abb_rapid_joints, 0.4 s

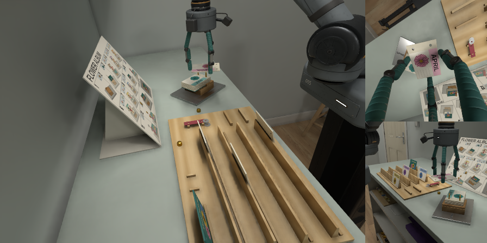R joints -32 90 36 79 -22 78 -94, 418 -275 137, 0 0 -100, -26 97 0, 87. Torso joints 747. Camera 606 514 461, -9 -81 -58, -98 17 -9
MoveAbsJ [-31.9,89.7,35.7,78.7,-22.0,77.5,-94.4], vmax, fine, tool0;
g_MoveTo 87.1;
Set_torso [747.4];

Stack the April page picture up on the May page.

MoveAbsJ [-22.5,80.8,39.3,72.8,-22.8,79.9,-133.9], vmax, fine, tool0;
g_MoveTo 75.7;
Set_torso [749.8];
